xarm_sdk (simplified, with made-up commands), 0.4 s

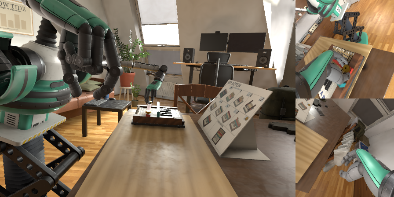R 420 -383 303, 1 0 -100, 100 -1 1, 22, tips 15 28 124, 24 65 125, 6 65 125, -10 40 66, -22 39 59. L 410 536 91, -1 1 -100, 46 89 0, 28, tips 15 -25 124, 24 -68 126, 6 -67 125, -10 -43 56, -22 -42 51. Base. Camera 545 -659 352, -12 97 -20, 99 14 5
right.set_servo_cartesian([419.9, -383.4, 303.3, 179.4, 0.0, 89.5])
right.set_gripper_position(195)
right.move_thumb(14.5, 28.1, 124.3)
right.move_index(23.7, 65.2, 125.3)
right.move_middle(6.2, 65.0, 124.9)
right.move_ring(-9.9, 39.8, 65.7)
right.move_little(-21.5, 38.9, 59.4)
left.set_servo_cartesian([410.1, 535.7, 91.3, 179.8, -0.6, 152.8])
left.set_gripper_position(244)
left.move_thumb(15.1, -25.1, 123.9)
left.move_index(23.9, -67.8, 125.5)
left.move_middle(6.3, -67.5, 125.2)
left.move_ring(-10.5, -42.6, 56.0)
left.move_little(-22.0, -41.8, 51.1)
base.move(0.0, 0.0, 0.0)

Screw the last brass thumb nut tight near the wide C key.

right.set_servo_cartesian([419.7, -383.4, 303.4, 179.3, 0.0, 89.5])
right.move_thumb(14.2, 27.9, 124.3)
right.move_index(23.7, 64.9, 125.3)
right.move_ring(-9.9, 39.8, 65.6)
right.move_little(-21.3, 38.8, 59.4)
left.set_servo_cartesian([408.2, 536.1, 92.6, 179.5, -0.3, 201.8])
left.set_gripper_position(267)
left.move_thumb(15.2, -24.8, 123.9)
left.move_index(23.9, -69.6, 125.5)
left.move_middle(6.3, -68.5, 125.2)
left.move_ring(-10.4, -40.3, 62.2)
left.move_little(-21.1, -39.6, 56.3)
